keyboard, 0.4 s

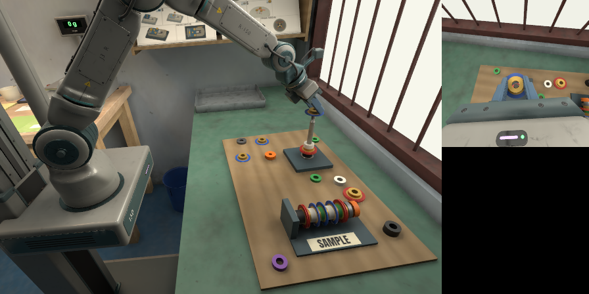R 278 305 678, 62 76 19, 30 0 -95, 32. Base. Camera 521, -4 54 84, 100 7 0

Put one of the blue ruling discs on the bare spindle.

> f24 x10
